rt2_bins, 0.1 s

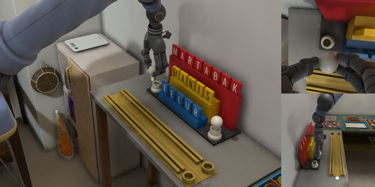R 734 -328 136, 8 9 -99, -22 -97 -11, 33, tips 0 -30 176, 15 27 178, -15 26 178. Camera -241 -1166 841, 61 57 -54, 68 -73 0

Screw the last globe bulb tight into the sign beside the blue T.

0 136 130 122 128 128 128 224 128 128 128 128 128 128 128 128 128
